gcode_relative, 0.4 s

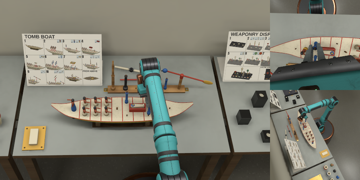R 376 -32 192, -26 -2 -97, -9 100 0, 14. Camera -588 331 1696, 57 -17 -81, -22 -97 5

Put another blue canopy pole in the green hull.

G91 G1 X0.3 Y0.8 Z-13.9 A0.0 B0.0 C0.0 S0.3
